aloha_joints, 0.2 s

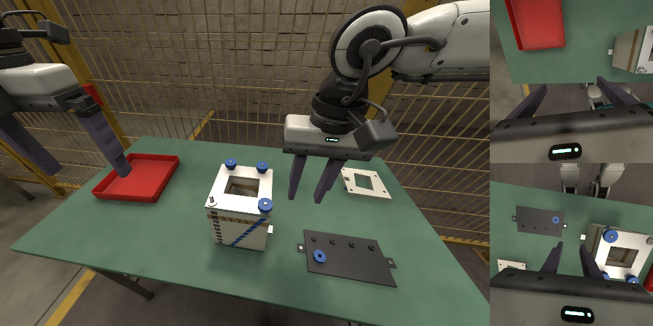R joints 125 35 -105 112 -61 86 81, 376 -122 195, 0 0 -100, 15 99 0, 43. L joints 129 62 -98 109 -63 109 -131, 373 300 266, 0 0 -100, -1 -100 0, 128. Torso joints 345. Base. Head 1 41. Camera 154 1 472, 76 1 -65, 2 -100 0
[2.244, 1.077, -1.704, 1.897, -1.107, 1.900, -2.278, 1.00, 2.179, 0.609, -1.824, 1.961, -1.071, 1.496, 1.420, 0.33, 0.345, 0.000, 0.000, 0.000, 0.019, 0.713]

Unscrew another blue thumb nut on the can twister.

[2.243, 1.078, -1.704, 1.896, -1.107, 1.900, -2.280, 1.00, 2.231, 0.464, -1.850, 1.753, -0.986, 1.516, 1.819, 0.33, 0.345, 0.000, 0.000, 0.000, 0.019, 0.713]
